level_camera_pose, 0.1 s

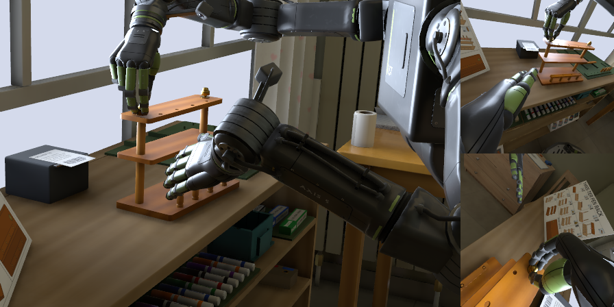R -143 270 1318, 0 100 1, -22 1 -98, 8, tips 13 35 124, 24 59 126, 6 59 126, -10 40 58, -21 40 52. L 29 325 1056, 41 66 63, 86 -4 -52, 30, tips 56 -104 74, 27 -144 97, 4 -154 102, -18 -145 98, -40 -123 85. Base. Camera 469, 2 26 97, 100 -6 0
R464568579500600501478501402008t500500500i500500500m500500500r500500500l500500500 L507581514541566563586496448030t500500500i500500500m500500500r500500500l500500500 B500500500

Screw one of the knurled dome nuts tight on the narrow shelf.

R465568580501600501442501419000t502509498i498494498m500494497r499501500l500501499 L498587519545578544570500429030t500500501l500500499
